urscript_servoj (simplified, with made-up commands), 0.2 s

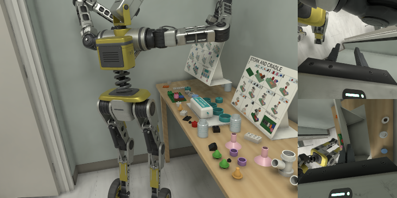R joints 93 84 -65 88 -63 107 -14, 376 -424 390, 11 45 -88, 50 -79 -34, 3. L joints 159 26 -136 138 -25 87 -116, 157 202 352, -49 38 -78, 9 92 39, 46. Torso joints 456. Base. Camera -1099 -606 552, 86 37 -36, 36 -93 -9
right: servoj([1.6226, 1.4695, -1.1369, 1.5409, -1.0973, 1.8616, -0.2491])
right: rq_move(249)
left: servoj([2.7702, 0.4571, -2.3716, 2.4120, -0.4292, 1.5160, -2.0298])
left: rq_move(149)
set_torso([0.456])
set_base([0.000, 0.000, 0.0000])

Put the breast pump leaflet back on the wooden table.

right: servoj([1.6481, 1.2809, -1.1669, 1.3394, -1.1770, 1.8547, -0.2806])
right: rq_move(254)
left: servoj([2.7719, 0.4590, -2.3719, 2.4120, -0.4283, 1.5180, -2.0304])
set_base([0.000, 0.000, 0.0001])
